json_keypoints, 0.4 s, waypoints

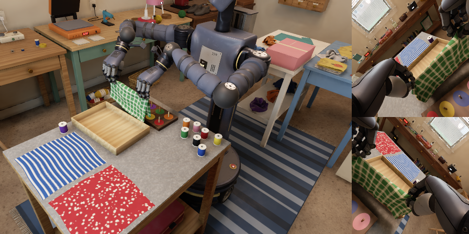R 519 -232 951, 13 4 -99, 94 30 14, 0, tips 16 47 121, 20 61 125, 4 59 124, -13 55 122, -27 58 110. L 499 -52 951, 14 -2 -99, -98 13 -14, 0, tips 17 -48 121, 21 -61 126, 4 -53 123, -12 -52 121, -27 -54 109. Base. Camera 1101 669 1525, -61 -53 -59, -69 72 7
{"right": {"points": [503.4, -237.3, 1070.2, 509.6, -234.9, 949.9, 528.5, -228.9, 952.7], "thumb": [15.9, 46.9, 120.5], "index": [20.4, 60.7, 125.3], "middle": [4.4, 58.9, 124.4], "ring": [-12.6, 55.1, 121.8], "little": [-27.4, 57.9, 109.6]}, "left": {"points": [482.1, -49.6, 1069.4, 489.0, -50.6, 949.2, 508.6, -53.1, 952.1], "thumb": [16.8, -47.8, 121.3], "index": [21.1, -60.5, 126.0], "middle": [3.9, -53.2, 123.3], "ring": [-12.4, -52.4, 121.2], "little": [-27.3, -54.0, 109.3]}, "base": [0.0, 0.0, 0.000]}

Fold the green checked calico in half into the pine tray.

{"right": {"points": [502.5, -239.2, 1047.2, 508.8, -236.8, 927.0, 527.7, -230.8, 929.8], "thumb": [17.0, 58.0, 115.4], "index": [20.0, 49.0, 121.3], "middle": [4.6, 54.4, 122.4], "ring": [-12.7, 55.0, 121.8], "little": [-27.5, 57.8, 109.6]}, "left": {"points": [481.6, -50.9, 1046.7, 488.7, -52.0, 926.5, 508.3, -54.6, 929.4], "thumb": [17.8, -60.9, 115.0], "index": [19.8, -46.3, 120.7], "middle": [4.0, -53.4, 123.0], "ring": [-12.4, -52.3, 121.2], "little": [-27.2, -54.0, 109.3]}}
